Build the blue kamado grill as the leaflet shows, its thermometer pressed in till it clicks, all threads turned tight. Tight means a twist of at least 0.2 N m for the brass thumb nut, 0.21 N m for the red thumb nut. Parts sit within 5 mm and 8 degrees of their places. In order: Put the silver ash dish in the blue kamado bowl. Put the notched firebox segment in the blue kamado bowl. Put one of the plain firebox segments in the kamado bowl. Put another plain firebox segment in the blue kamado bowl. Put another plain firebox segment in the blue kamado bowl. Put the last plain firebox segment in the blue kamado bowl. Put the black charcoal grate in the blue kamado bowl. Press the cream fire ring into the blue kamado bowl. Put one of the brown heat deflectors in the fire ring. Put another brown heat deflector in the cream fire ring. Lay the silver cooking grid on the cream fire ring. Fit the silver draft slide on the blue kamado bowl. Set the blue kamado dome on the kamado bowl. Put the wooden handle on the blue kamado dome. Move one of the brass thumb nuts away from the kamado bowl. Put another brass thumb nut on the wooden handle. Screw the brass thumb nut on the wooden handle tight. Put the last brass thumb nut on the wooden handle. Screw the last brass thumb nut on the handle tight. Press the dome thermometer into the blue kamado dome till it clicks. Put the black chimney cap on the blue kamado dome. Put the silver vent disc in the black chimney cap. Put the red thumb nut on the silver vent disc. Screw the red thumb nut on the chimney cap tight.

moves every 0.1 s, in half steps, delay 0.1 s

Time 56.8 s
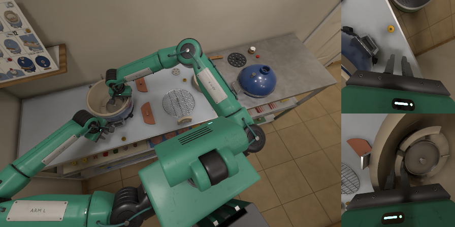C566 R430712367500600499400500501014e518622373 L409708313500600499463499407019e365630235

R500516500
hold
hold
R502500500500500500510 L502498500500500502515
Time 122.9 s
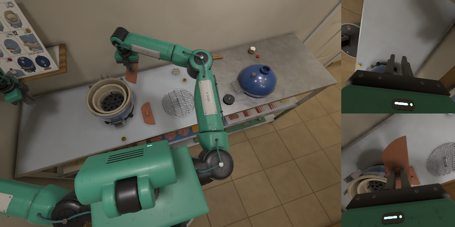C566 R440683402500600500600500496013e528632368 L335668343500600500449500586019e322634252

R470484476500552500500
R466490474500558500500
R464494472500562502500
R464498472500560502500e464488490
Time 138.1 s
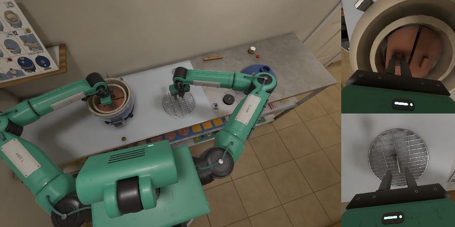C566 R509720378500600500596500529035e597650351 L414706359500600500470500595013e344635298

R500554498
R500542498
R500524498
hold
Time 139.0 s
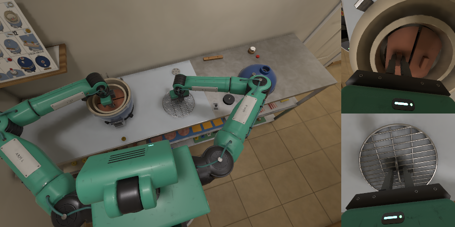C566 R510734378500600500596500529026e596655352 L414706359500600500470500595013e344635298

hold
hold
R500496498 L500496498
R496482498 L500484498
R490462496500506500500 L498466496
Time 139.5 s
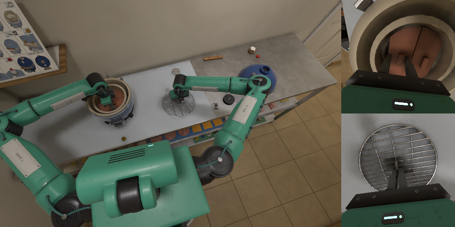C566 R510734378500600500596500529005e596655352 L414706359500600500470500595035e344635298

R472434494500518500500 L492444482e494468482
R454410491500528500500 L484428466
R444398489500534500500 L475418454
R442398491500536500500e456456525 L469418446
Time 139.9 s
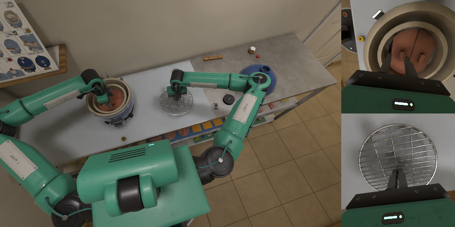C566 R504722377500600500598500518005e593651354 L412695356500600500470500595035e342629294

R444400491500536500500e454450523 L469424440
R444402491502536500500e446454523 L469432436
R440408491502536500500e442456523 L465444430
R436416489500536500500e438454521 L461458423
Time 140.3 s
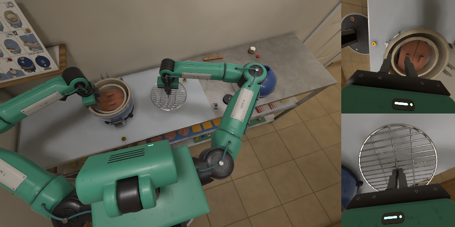C566 R492701376500600500599500490005e583641359 L406679344500600500470500595035e336623281

R430426489500536502500e432456519 L457474415
R424438489500536502500 L455490411
R416450487500536500500 L453498409
R412460487500536500500 L453504407
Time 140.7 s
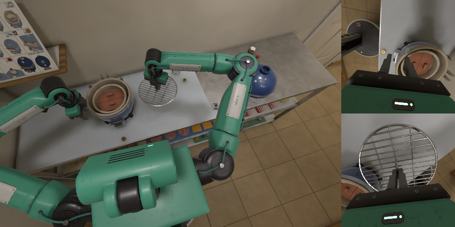C566 R477685374500600500593500463005e569632363 L397673326500600500470500595035e328625263

R406472487500536500500 L453508405
R400482485500536502500 L455510409e479538398
R396490485500536502500 L467508430
R396494485502536502500e392482499 L479504456
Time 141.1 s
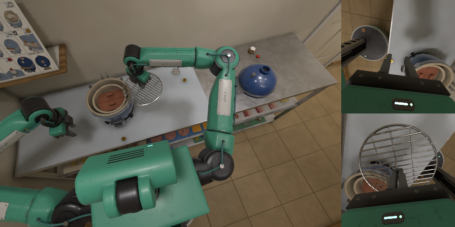C566 R456680372500600500579499439005e549627366 L386675307501600500470500595035e321633241

R394498485500534502500 L492500480
R394498487500534502500
R398498487500536500500
R402498487502534500500
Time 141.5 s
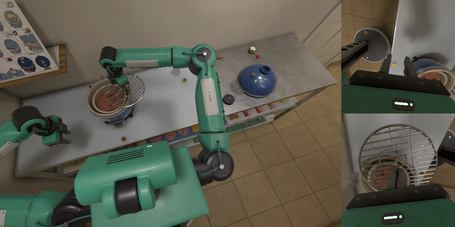C566 R436679369500600499563500423005e526624365 L383676301501600500470500595035e320636234

R406506485502534502500
R414514487500536502500
R448524493500528502500
R484530498502518502500
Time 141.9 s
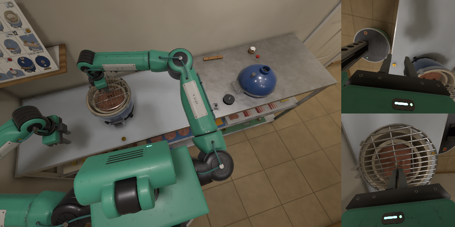C566 R412681366500600500537499407005e505625361 L383676301500600500470500595035e320636234

R504520502
R506504500500502500500 L506498498
hold
R502496498
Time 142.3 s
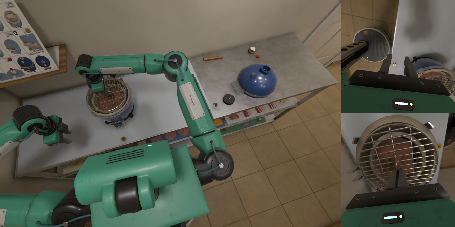C566 R409686366500600500529500404005e503627360 L383675301500600500470500595035e320636234

hold
hold
R506494500 L506498500
R508494500 L508498500
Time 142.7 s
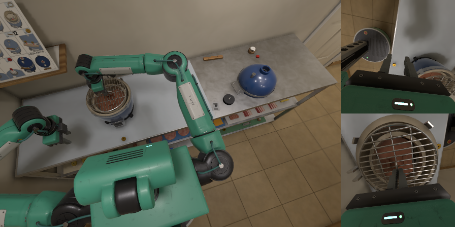C566 R409686366500600500529500404005e503628360 L383676301501600500470500595035e320636234

hold
hold
hold
R502508500
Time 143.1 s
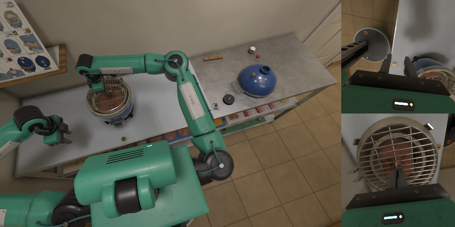C566 R410686366500600500530500404005e503627361 L384676301500600500470500595035e320636235

R502520502
R502532502
R502538500
R502534498
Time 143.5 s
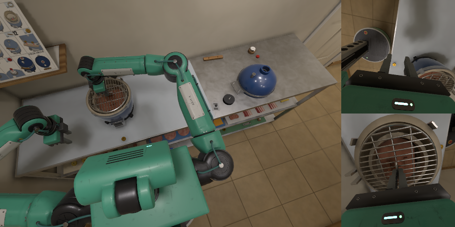C566 R410691367500600500530500404005e503630361 L384676301501600500470500595035e320636235

R502522498
R502510498
R504500498
hold
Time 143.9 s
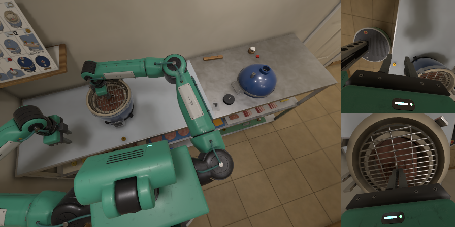C566 R410696367500600500530500404005e503633362 L384676301501600500470500595035e320636235

hold
R502496498
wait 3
R504498498500500500517
hold
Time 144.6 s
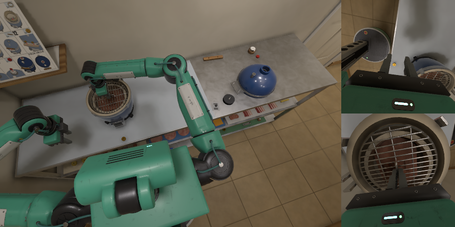C566 R410696367500600500530500404007e503633362 L384676301501600500470500595035e320636235

hold
R502498500
hold
R502486498
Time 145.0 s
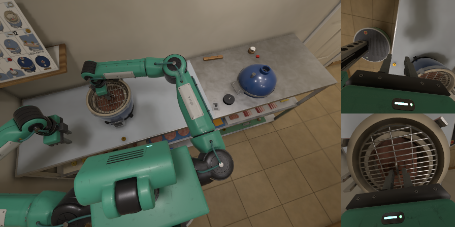C566 R410696367500600500530500404022e503633362 L384676301500600500470500595035e320636235

R504470498
R520456500502514498500
R540452499502530496500
R572464501502544492500
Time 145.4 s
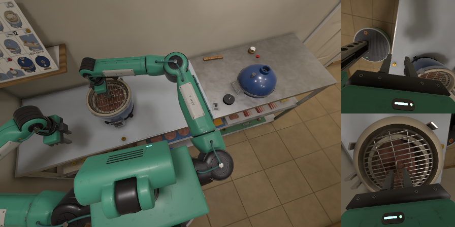C566 R412690367501600501523500403022e504630361 L384676301501600500470500595035e320636235

R600486501500552490500
R614498502498556488500
R616498500498558488500
R614498498496558488500e584480507
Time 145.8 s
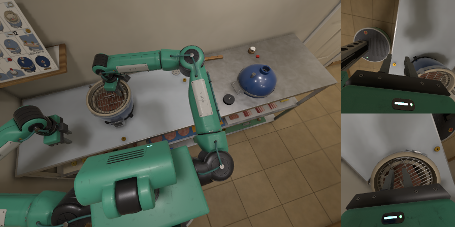C566 R433687367509600499484500401022e518624364 L384676301501600500470500595035e320636235

R614498498496558488500
R614498498494558488500
R614500498492558490500
R614500498492558490500
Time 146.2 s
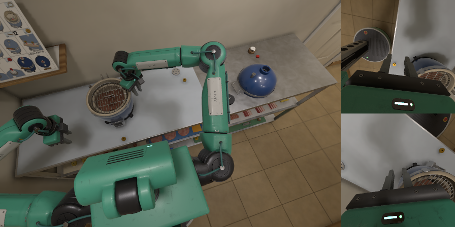C566 R456687367514598490444500417022e538620365 L384676301501600500470500595035e320636234

R614498498492558490500
R612498497490558492500e602500481
R610498497490556494500
R608498499490556494500
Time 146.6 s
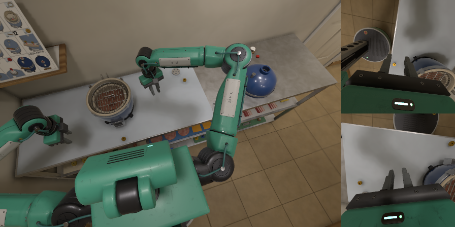C566 R480687367513597478414499448022e561620362 L384676301501600500470500595035e320636234

R608498499488558494500
R608498499488558496500
R608500499488556498500e609522447
R604502499488556500500e603526441
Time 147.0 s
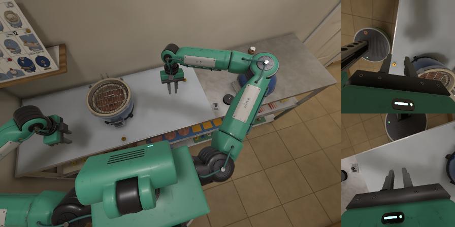C566 R503687367503594466401500489022e585624354 L384676301501600500470500595035e320636234

R602506499488556500500e599536437
R598516499488556502500e595542431
R596522501488558502500
R592530501488558504500
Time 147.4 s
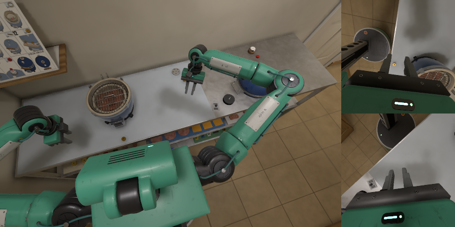C566 R524689367486590460405499531022e607631340 L384676301501600500470500595035e320636234

R590536503490556506500
R586544503490556506500
R584552505490556506500
R582558505492556508500
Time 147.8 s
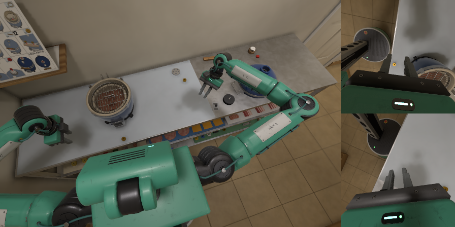C566 R543698368465586463427499568022e624644322 L384676301500600500470500595035e320636234

R580560507494558508500
R580562507494558510500
R582562507494556510500
R582562509496556510500e521546414
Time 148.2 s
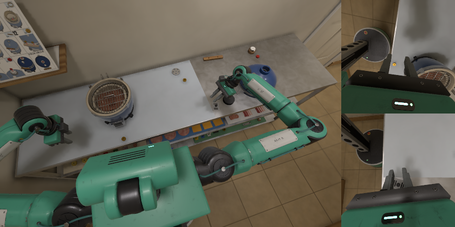C566 R561712369446581478462500592022e633655302 L384676301500600500470500595035e320636234

R580560509498556510500e515542422
R564548507500544508500e509530438
R544532503500530506500
R520514502500516502500
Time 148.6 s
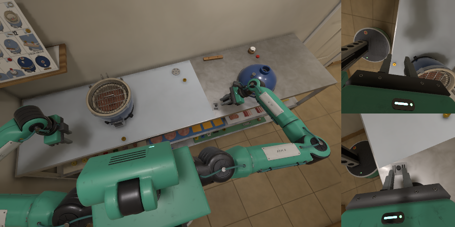C566 R575723371437577496494500600022e637664285 L384675301500600500470500595035e320636235

R506502500
hold
hold
hold
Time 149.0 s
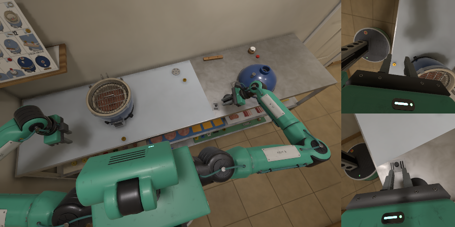C566 R578725372436577501502500600022e637665283 L384676301500600500470500595035e320636235

hold
R498498498
R494498496
R494498496
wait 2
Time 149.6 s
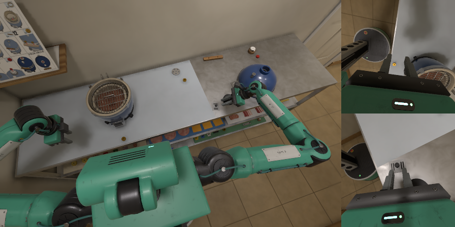C566 R577725371436577501501500600022e637664283 L384676301500600500470500595035e320636235

R500498498500500500513
hold
hold
hold
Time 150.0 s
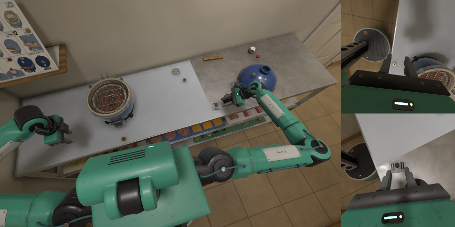C566 R577725371436577501501500600035e637664283 L384676301500600500470500595035e320636235

R494502498
R482514494
R472524494e500480516
R466532494e498474526
R468532496502500500500e498474526
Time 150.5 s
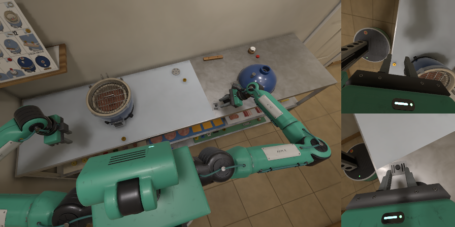C566 R574728371436577501501500600035e637663285 L384676301500600500470500595035e320636235

R478524498e498484518
R486512498e498496512
hold
hold
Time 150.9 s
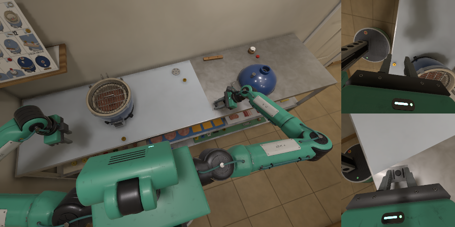C566 R569733371436577501501500600035e637659289 L384676301500600500470500595035e320636235

R500498498
hold
R500498498500500500465
hold
hold
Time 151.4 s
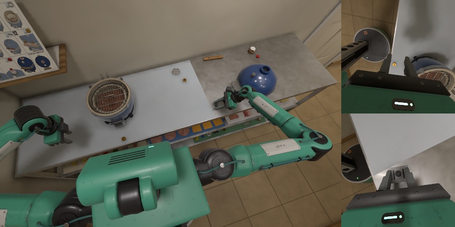C566 R569733371436577501501500600034e637659289 L384676301500600500470500595035e320636235

R500498498
R498494498
R494482496500498498500
R478468488500492494500
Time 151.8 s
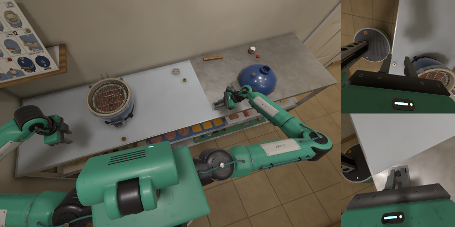C566 R569733371436577501501500600014e637659289 L384676301500600500470500595035e320636235

R446460477502480484500
R418458469504470476500
R406458465504466472500
R406458463506466470500
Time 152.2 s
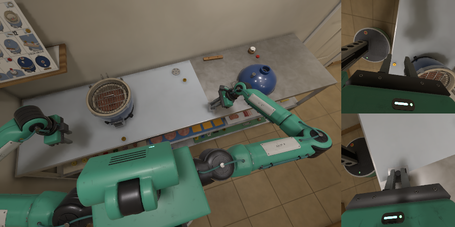C566 R559726367445583494488499599014e636658293 L384675301500600500470500595035e320636235

R408460465508464472500
R408462465508464474500
R406466465510466474500e449460607
R406472463514466474500e439450611
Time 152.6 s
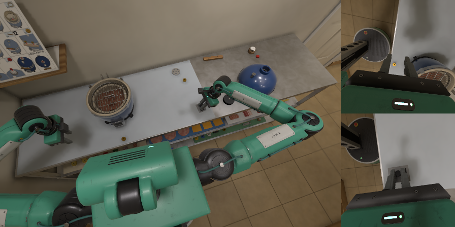C566 R539718360466593487462499593014e630653311 L384676301500600500470500595035e320636235

R406476463516466474500e422444617
R405482461516466476500
R403486461518466478500
R401490459518466480500
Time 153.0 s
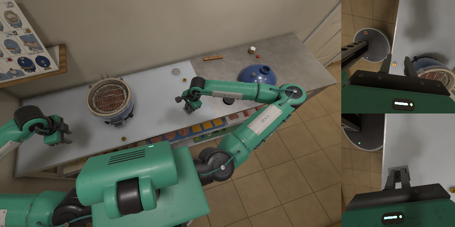C566 R518713352488599492440500580014e614642335 L384676301500600500470500595035e320636235

R401494459520464480500e351450604
R399496459522464482500e333448590
R399498459524466484500
R399498459524466486500
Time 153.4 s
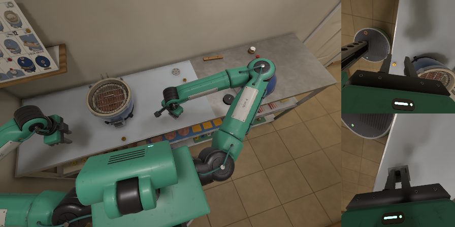C566 R497712344504600506421500562014e582631358 L384676301500600500470500595035e320636235

R399496461524466486500
R397496461526464488500e314470516
R397496461528464490500e318470496
R397496459528466492500e326480480
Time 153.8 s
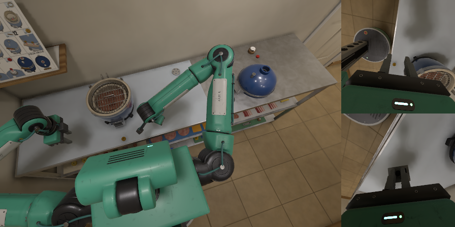C566 R475711336511596526408500539014e543624366 L384676301500600500470500595035e320636235

R397496459528466494500e340484468
R397494461528466496500e351486456
R400494463528466498500e367488448
R404494467526466500500
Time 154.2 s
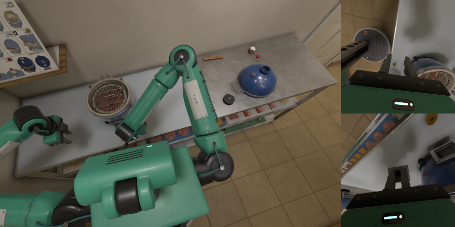C566 R455711329508589545402500518014e507620359 L384676301500600500470500595035e320636235

R414494473524470500500
R418490489526470502500
R412486513530464506500
R420484531530462506500e468502476
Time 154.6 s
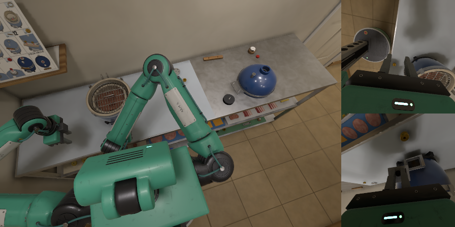C566 R432710323494577564400500491014e486618348 L384676301500600500470500595035e320636235

R450486537522472506500e496514502
R480492534512484504500e512512514
R498494520506494502500
hold
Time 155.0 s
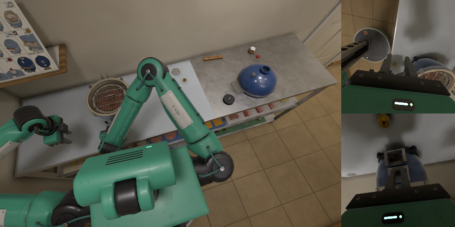C566 R420708330478565573404500471014e483619347 L384676301501600500470500595035e320636235

hold
hold
hold
hold
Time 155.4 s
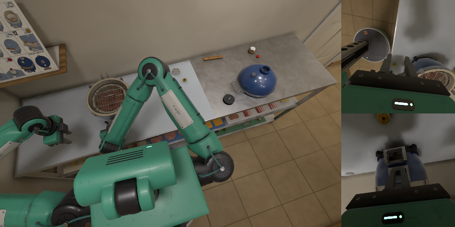C566 R420707331477564573404500470014e483619347 L384676301501600500470500595035e320636235

R506500500
R506500500
hold
R504498500
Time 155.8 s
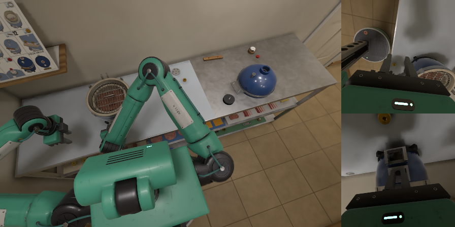C566 R420707331477564573404500471014e484619347 L384676301500600500470500595035e320636235

hold
hold
R502502504
R502506510498498500500
R502510508
